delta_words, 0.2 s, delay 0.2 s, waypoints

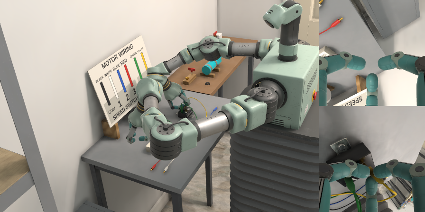R 39 1029 1686, 56 82 13, 80 -58 18, 8, tips 0 -12 132, 10 6 132, -11 6 132. L -173 904 1256, -33 94 9, -50 -9 -86, 22, tips 0 19 133, 16 -9 132, -17 -9 132. Base. Camera 1076, -5 52 85, 100 9 0

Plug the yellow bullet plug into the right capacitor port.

R down 3 near 1 tipnear 1 tipleft 3 close 8t500500501i494499496m506499496 L up 1 tipaway 0 open 1t500500500i500500500m500500500 B500500500
